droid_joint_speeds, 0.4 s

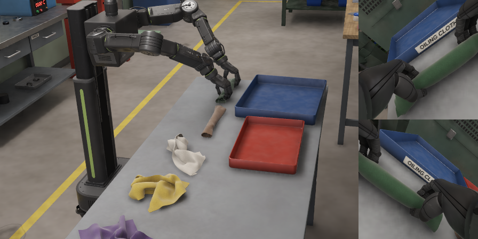R joints 100 21 -126 84 60 -41 89, 631 -69 834, 0 12 -99, 100 -2 0, 20, tips 12 23 104, 18 58 106, 3 54 105, -10 52 102, -24 51 92. L joints 99 23 -124 83 61 -40 84, 634 76 833, 0 -12 -99, -100 2 0, 22, tips 13 -23 104, 18 -58 106, 4 -57 105, -11 -53 103, -24 -53 92. Torso joints 657. Base. Camera 1132 -2222 1757, -29 86 -43, 95 30 -5

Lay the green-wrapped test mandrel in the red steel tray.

[0.06, 0.02, 0.03, 0.04, 0.07, -0.04, -0.05, 0.95, 0.000, 0.000, 0.000, -0.001, -0.003, 0.000, 0.000, 0.000, 0.000, 0.000, 0.000, 0.000, 0.000, -0.003, 0.000, 0.06, 0.03, 0.03, 0.04, 0.06, -0.04, -0.05, 0.91, 0.000, 0.000, 0.000, 0.000, 0.003, -0.002, -0.001, 0.003, -0.002, -0.001, 0.003, 0.002, 0.000, 0.000, 0.000, 0.000, 0.000, 0.000, 0.000]
